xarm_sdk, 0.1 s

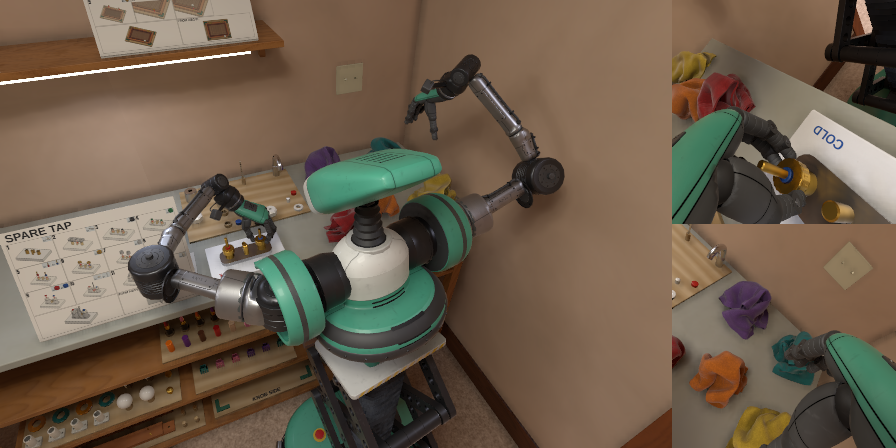R 331 -372 388, 0 0 -100, 100 0 0, 96, tips 15 -12 123, 21 106 124, 4 106 125, -13 107 122, -28 104 102. L 454 125 83, 0 -1 -100, 49 87 -1, 27, tips 16 -26 124, 24 -68 125, 6 -68 125, -10 -43 56, -22 -42 51. Base. Camera -436 380 920, 65 -39 -66, -51 -86 0
right.set_servo_cartesian([331.0, -371.5, 387.8, 180.0, 0.2, 90.0])
right.set_gripper_position(850)
right.move_thumb(15.0, -12.1, 123.1)
right.move_index(21.1, 105.7, 124.2)
right.move_middle(4.0, 106.3, 125.3)
right.move_ring(-12.5, 106.7, 121.6)
right.move_little(-28.2, 104.4, 102.2)
left.set_servo_cartesian([454.0, 125.4, 83.2, -179.7, 0.1, 150.5])
left.set_gripper_position(240)
left.move_thumb(15.5, -25.7, 124.3)
left.move_index(23.9, -68.2, 125.3)
left.move_middle(6.0, -67.5, 125.3)
left.move_ring(-10.0, -43.2, 55.7)
left.move_little(-21.8, -42.2, 50.5)
base.move(0.0, 0.0, 0.0)

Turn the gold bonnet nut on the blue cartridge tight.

right.set_servo_cartesian([330.9, -371.4, 387.7, 180.0, 0.1, 90.0])
right.move_thumb(14.9, -12.0, 123.1)
left.set_servo_cartesian([454.1, 126.0, 82.8, -179.9, -0.1, 123.6])
left.set_gripper_position(108)
left.move_thumb(16.8, -54.7, 114.3)
left.move_index(21.7, -53.4, 121.2)
left.move_middle(5.8, -53.6, 120.1)
left.move_ring(-10.3, -42.6, 56.0)
left.move_little(-21.5, -42.2, 50.5)
